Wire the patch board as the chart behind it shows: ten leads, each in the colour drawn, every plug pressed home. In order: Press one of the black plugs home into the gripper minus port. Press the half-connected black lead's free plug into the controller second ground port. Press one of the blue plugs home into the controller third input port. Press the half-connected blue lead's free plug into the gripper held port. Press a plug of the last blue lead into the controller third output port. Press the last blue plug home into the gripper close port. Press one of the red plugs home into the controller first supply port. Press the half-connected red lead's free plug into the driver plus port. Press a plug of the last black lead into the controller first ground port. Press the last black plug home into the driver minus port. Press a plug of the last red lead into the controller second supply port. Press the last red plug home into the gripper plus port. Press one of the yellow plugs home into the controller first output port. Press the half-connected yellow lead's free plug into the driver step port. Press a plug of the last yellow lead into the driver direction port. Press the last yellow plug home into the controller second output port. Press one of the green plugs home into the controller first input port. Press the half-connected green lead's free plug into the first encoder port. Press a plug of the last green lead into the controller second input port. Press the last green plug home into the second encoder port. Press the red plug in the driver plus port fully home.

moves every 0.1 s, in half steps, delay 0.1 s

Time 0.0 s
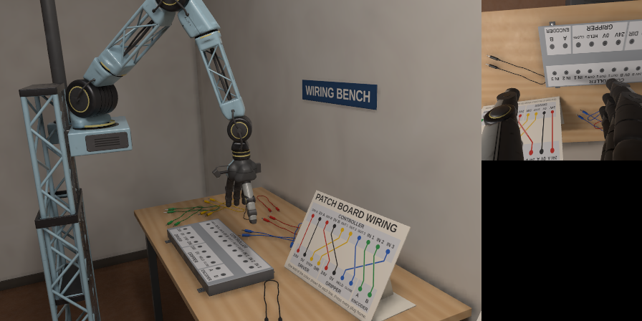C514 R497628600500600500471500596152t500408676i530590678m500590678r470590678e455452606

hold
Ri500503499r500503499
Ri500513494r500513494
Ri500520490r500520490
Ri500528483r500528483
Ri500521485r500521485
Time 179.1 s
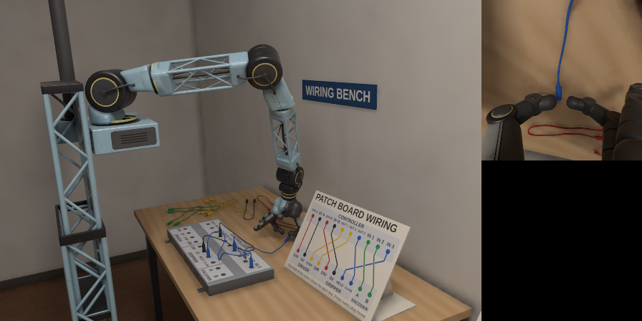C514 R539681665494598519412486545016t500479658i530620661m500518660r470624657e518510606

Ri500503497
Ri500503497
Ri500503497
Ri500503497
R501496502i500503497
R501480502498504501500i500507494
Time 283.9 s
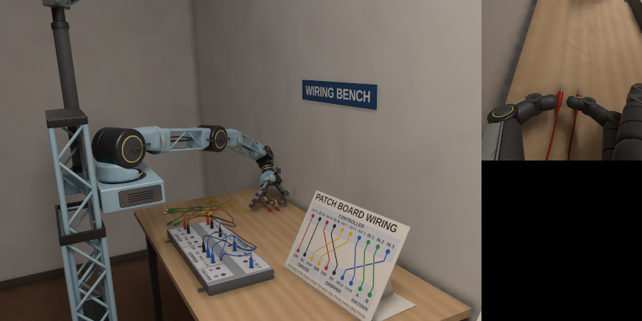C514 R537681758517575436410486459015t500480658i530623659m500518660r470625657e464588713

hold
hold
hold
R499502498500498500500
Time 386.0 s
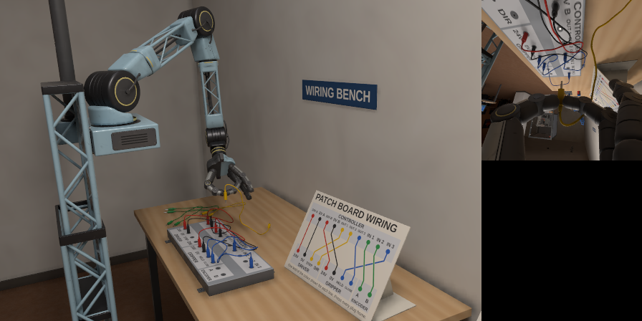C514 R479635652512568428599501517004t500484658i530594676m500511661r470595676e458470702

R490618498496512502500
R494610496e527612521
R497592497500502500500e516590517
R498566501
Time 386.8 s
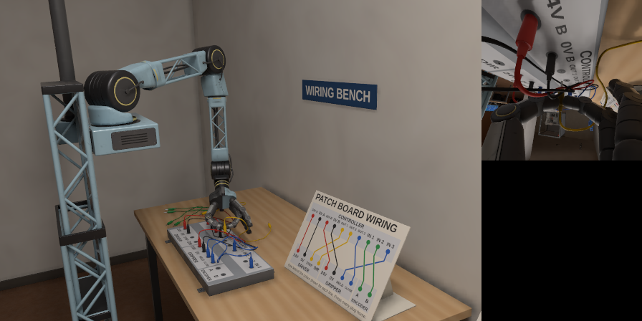C514 R478666652506566425600502510004t500484658i530594676m500512661r470595676e467506711

Rt500508495i500497502m500486492r500496502
R500500500502502499500i500498501r500498501
Ri500501500r500501500
hold
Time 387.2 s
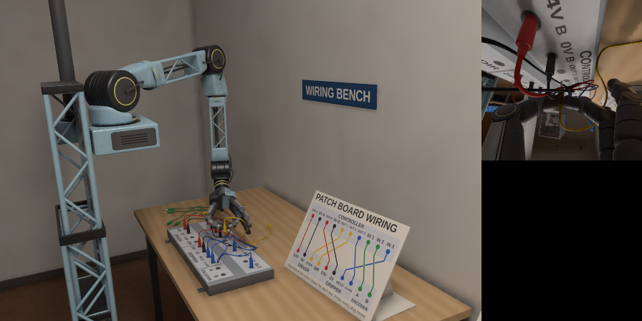C514 R477666652506566425600501509004t500484658i530592677m500511661r470593677e467506711

hold
hold
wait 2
R500502500
R497506503497500499500
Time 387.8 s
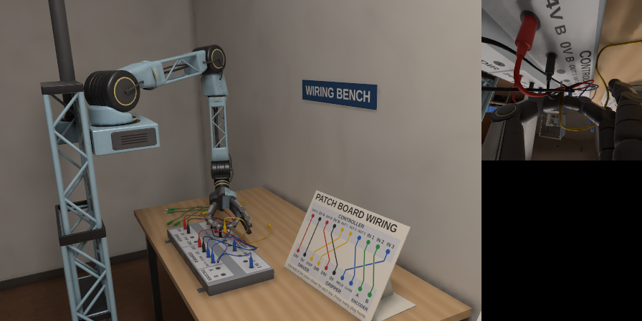C514 R477666652506566425600501509004t500484658i530594677m500511661r470594677e467506711

R495510504497500497500
R495510504497500497500
R497510503497500497500
R501512502
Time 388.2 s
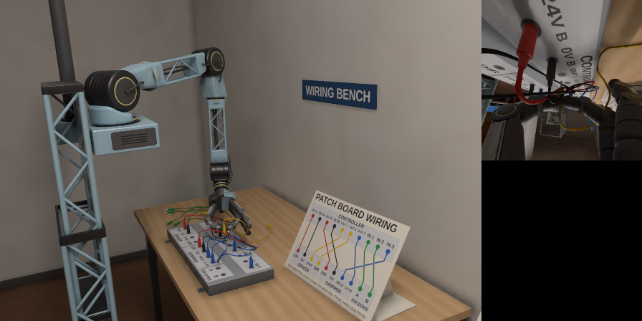C514 R477668652507565424600500509004t500484658i530594677m500511661r470594677e465509712

R500512500
R500512500
R500512500
R500512500
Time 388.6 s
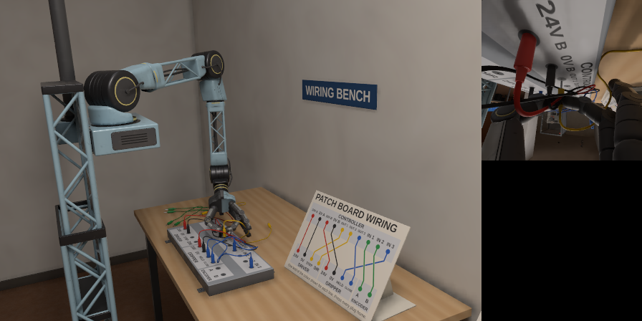C514 R477670653507564423600499509004t500484658i530594677m500511661r470594677e465512713

R500498500t500510495m500484491r500501499
Rt500510494m500483490
hold
hold
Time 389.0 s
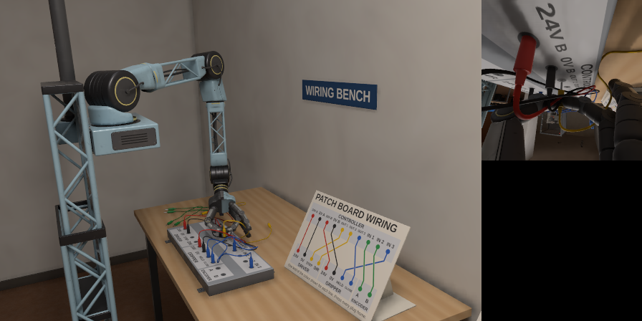C514 R477670653507564424600499509004t500484659i530594677m500511661r470594676e464512713

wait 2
Rt500509495m500486492
R501496497505500502500t500508495m500487492
R501494497508500503500
R502492495510500502500m500487493
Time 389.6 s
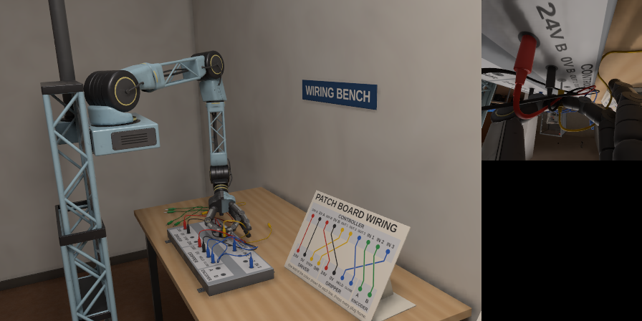C514 R477670653507566425600500509004t500484659i530594677m500511661r470595676e465510712

R500496496510500502500
R501496497510500502500t500508496
R500498500507500501500
R500502504
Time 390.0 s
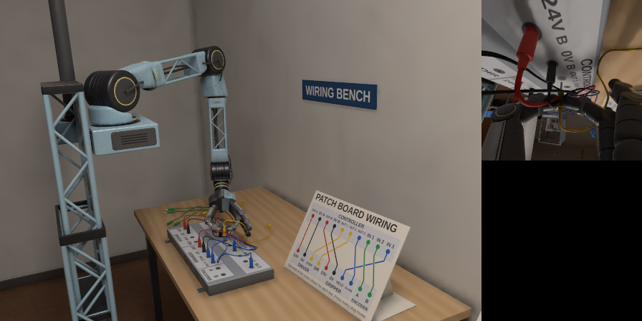C514 R477669652506570429600501509004t500484659i530594677m500511661r470594676e466507711

R498506505
R499510503
R500510500
R500512500
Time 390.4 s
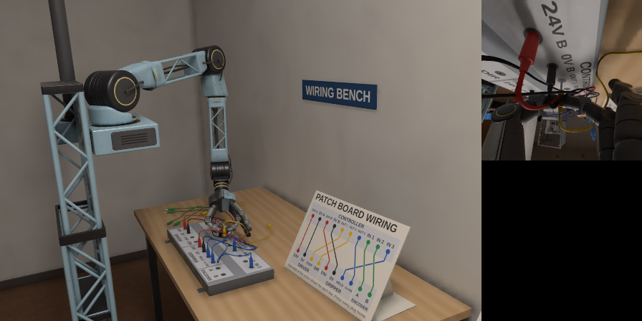C514 R477670653506571430600501509004t500484659i530594677m500511661r470595676e466507711

R500510500
R500506500
R500500500t500509495i500500499m500485491
Rt500510494m500484490
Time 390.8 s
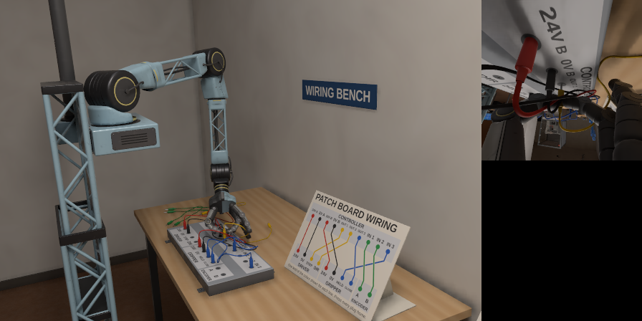C514 R477672653506571430600501509004t500484659i530594677m500511661r470595676e467509711

hold
Ri500501500
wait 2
Rt500509495m500486492
R500502500t500510494m500484490
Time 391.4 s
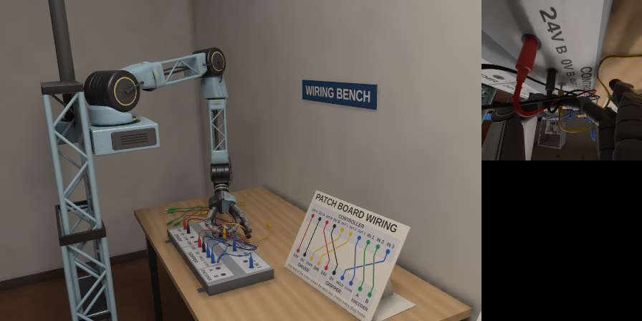C514 R477672653506571430600501509004t500484659i530595676m500511661r470595676e466509711

R500506500
R500508500t500511493m500483489
R500510500t500512493m500481488
Rt500508495i500508496m500487492r500508496
Rt500501497i500517491m500498496r500520489
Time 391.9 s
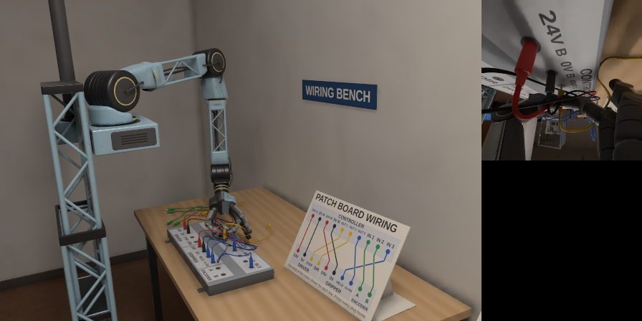C514 R477673653506571430600501509004t500484659i530595676m500511661r470595676e466510711

R501500497t500496499i500527483m500506498r500524486
R500500496t500495500i500522484m500508499r500520487
R501498493t500495500i500513490m500508500r500512490
R501500493t500498500i500504496m500504501
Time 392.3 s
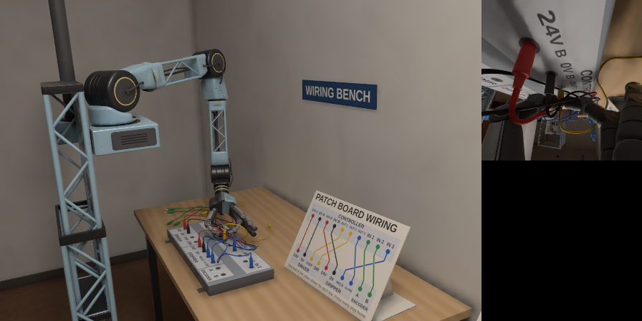C514 R477674653506571430600501509012t500481658i530621660m500517660r470621661e467510711

R500500491501500502500i500505496r500504496
R500500491t500504500i500503497m500499500r500504496
Rt500506500m500495500
R501502497
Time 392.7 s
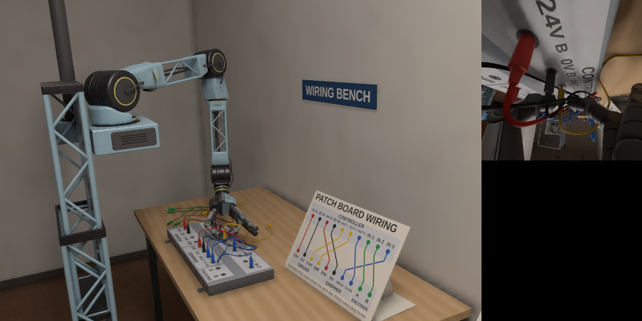C514 R477674651505572430600501509015t500480658i530624658m500519660r470620661e467510711

Rt500499500m500495500
Rt500499500m500499500
R500506500t500506497i500497503m500490495r500503497
R499510498t500514492i500493506m500480487r500499500
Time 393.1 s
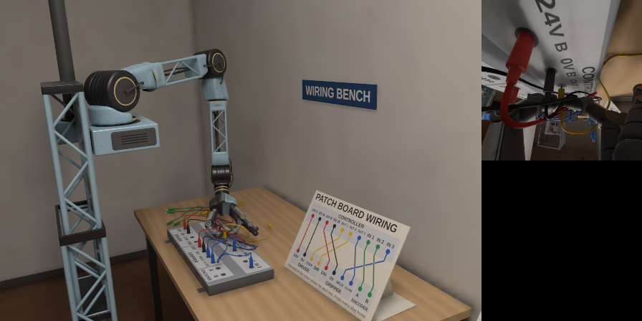C514 R477674651505572430600501509009t500482658i530624657m500515660r470619662e467510711

R499510498t500518489i500493506m500473481r500496503
R500512500t500517490i500492506m500474483r500495504
R500516500i500492506r500496503
R500518500i500492506r500498502
